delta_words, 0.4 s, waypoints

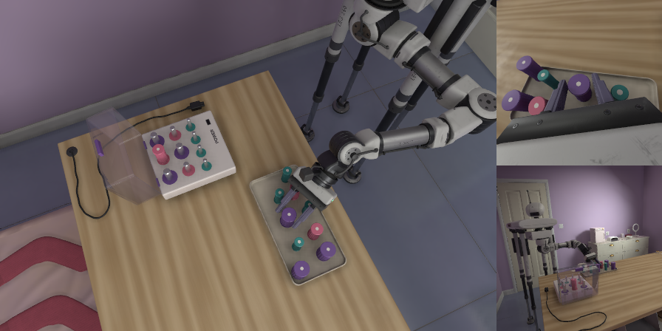R 99 901 254, -58 59 -57, -70 0 72, 46. Base. Camera 959, 0 92 40, 100 0 0

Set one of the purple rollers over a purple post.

R up 1 tipaway 0 close 46 B500500500
